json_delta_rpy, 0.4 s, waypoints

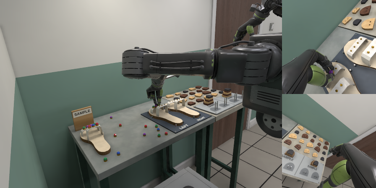R 395 -271 350, 0 0 -100, 100 0 0, 96, tips 15 -12 123, 21 106 124, 4 106 125, -13 107 122, -28 104 102. L 541 212 64, -2 -3 -100, -99 17 2, 6, tips 15 -36 125, 23 -57 125, 6 -57 125, -10 -41 60, -22 -41 55. Camera -267 688 424, 86 -40 -30, -44 -90 -7

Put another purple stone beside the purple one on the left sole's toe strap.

{"right": {"position": {"x": 0.1, "y": 0.0, "z": 0.0}}, "left": {"position": {"x": -0.2, "y": 0.4, "z": -3.7}, "rotation": {"roll": -0.1, "pitch": 0.1, "yaw": 0.0}, "grip": 0.00, "thumb": {"thumb_x": 0.2, "thumb_y": -5.3, "thumb_z": -1.4}, "index": {"index_x": 0.0, "index_y": 2.1, "index_z": -0.1}, "middle": {"middle_x": 0.0, "middle_y": 2.2, "middle_z": -0.1}, "ring": {"ring_x": 0.0, "ring_y": -1.0, "ring_z": -1.0}, "little": {"little_x": 0.5, "little_y": 0.8, "little_z": 0.7}}}
